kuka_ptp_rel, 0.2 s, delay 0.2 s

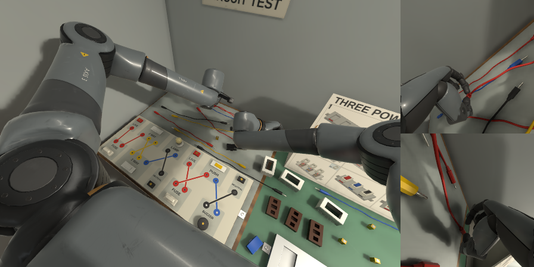R joints 89 16 -115 80 56 -95 98, 616 -71 837, -7 -65 -75, 95 -27 15, 10, tips 17 28 107, 26 64 109, 6 44 75, -13 40 67. L joints 86 65 -108 102 50 -52 76, 658 249 875, -8 21 -97, -100 -4 7, 0, tips 16 -35 108, 25 -55 109, 6 -45 63, -14 -43 56. Torso joints 640. Base. Head 28 52. Camera 133 37 1388, 53 29 -79, 47 -88 0

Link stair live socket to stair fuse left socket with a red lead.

R: PTP_REL {A1 -0.84, A2 -0.68, A3 -0.33, A4 -1.44, A5 -0.32, A6 0.59, A7 -0.23}
R: GRIP(10.0)
L: PTP_REL {A1 -0.06, A2 -0.29, A3 0.00, A4 -0.44, A5 0.22, A6 0.13, A7 -0.19}
